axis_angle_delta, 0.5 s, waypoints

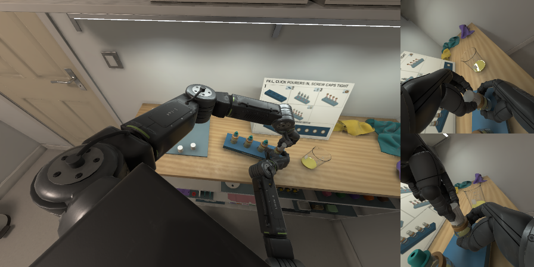R 598 -68 907, 84 29 -45, 32 -95 0, 29, tips 12 18 105, 20 59 105, 6 59 105, -9 36 47, -18 35 42. L 599 -67 965, -2 2 -100, -70 71 3, 19, tips 13 -22 104, 19 -54 105, 4 -53 105, -9 -36 47, -18 -35 43. Base. Head 36 52. Camera 114 45 1474, 50 36 -79, 59 -81 0

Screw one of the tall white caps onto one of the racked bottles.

right position: 0.1 -0.1 0.0; rotation: -0.92 -0.40 -0.05 0.1; gripper: 1.4; thumb: 0.3 3.0 -1.1; index: -0.1 -1.4 -0.4; middle: -0.1 -1.4 -0.5; ring: 0.0 0.0 0.0; little: 0.0 0.0 0.0
left position: 0.2 0.0 0.0; rotation: -0.04 -0.01 -1.00 36.7; gripper: 0.4; thumb: 0.1 -2.4 -0.8; index: -0.2 1.2 -0.4; middle: 0.0 1.2 -0.5; ring: 0.0 0.1 -0.1; little: 0.1 0.1 0.1
base: 0.0 0.0 0.0
